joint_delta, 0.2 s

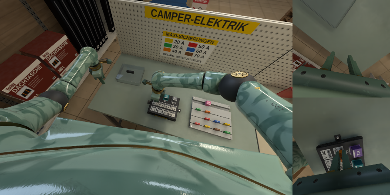R joints 67 4 -110 69 94 -73 12, 406 4 66, 0 1 -100, 99 -13 0, 8. L joints 32 29 -20 66 71 -111 -29, 482 384 96, 0 0 -100, -93 -37 0, 40. Torso joints 546. Base. Camera 82 11 685, 47 8 -88, 17 -99 0

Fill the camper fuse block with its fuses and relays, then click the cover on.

R499500500499499501500492 B500500500
